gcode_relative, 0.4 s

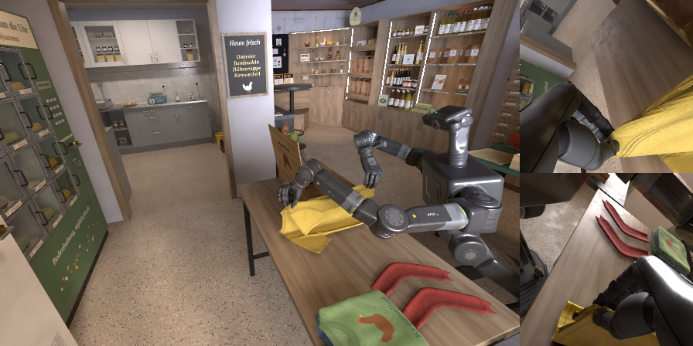R 347 -49 977, 0 -1 -100, -40 92 -1, 0, tips 15 35 125, 23 49 125, 3 51 126, -13 47 122, -28 49 109. L 708 168 975, 13 11 -98, -62 78 0, 1, tips 14 -33 124, 17 -50 125, 3 -50 125, -12 -47 122, -28 -75 109. Base. Camera 596 1067 1543, 24 -88 -42, -97 -24 -6

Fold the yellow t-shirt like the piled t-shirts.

T1 G91 G1 X-9.3 Y16.8 Z-16.8 A-1.1 B-0.4 C0.6 S0.0
T2 G91 G1 X-10.4 Y17.0 Z-15.8 A-2.5 B-0.1 C-0.9 S0.0
T2 M100 (little) -0.1 1.6 0.0
